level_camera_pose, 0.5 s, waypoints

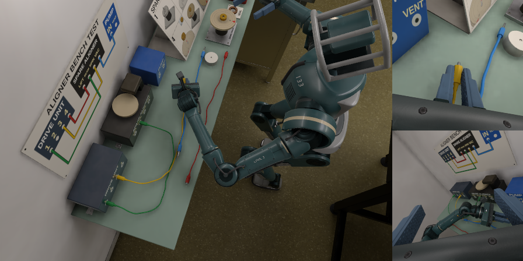R 184 830 769, -83 13 -55, -46 39 80, 110. L -30 1190 698, -8 60 80, 100 1 10, 13. Base. Camera 1229, 2 93 37, 100 -2 0
R546708442417513445454539580110 L493797425492560580600501510013 B500500500

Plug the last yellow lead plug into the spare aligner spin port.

L479794403448560561577501564000
